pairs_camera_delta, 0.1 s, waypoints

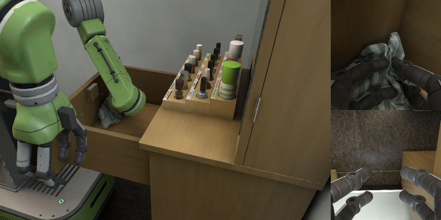R -187 101 466, -1 82 57, 30 -55 78, 37, tips 19 -27 147, 18 27 147, -18 26 147, -18 -27 146. L -175 -31 977, -29 0 96, 91 -33 27, 0, tips 19 11 147, 18 -4 144, -18 9 136, -18 21 148. Base. Camera 564, 1 -82 -57

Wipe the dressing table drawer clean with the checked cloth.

R: position x=+1 y=+2 z=-1 rotation rx=-0.1 ry=-0.9 rz=-0.3 grip=+1 thumb thumb_x=+0 thumb_y=+0 thumb_z=+0 index index_x=+0 index_y=+0 index_z=+0 middle middle_x=+0 middle_y=+0 middle_z=+0 ring ring_x=+0 ring_y=+0 ring_z=+0 | L: position x=-1 y=-11 z=+29 rotation rx=-1.2 ry=-3.3 rz=+6.6 thumb thumb_x=-1 thumb_y=-34 thumb_z=-22 index index_x=+0 index_y=+37 index_z=-28 middle middle_x=+0 middle_y=+19 middle_z=-13 ring ring_x=+0 ring_y=-51 ring_z=-34 | base forward=+0 left=+0 turn_left=+0.0
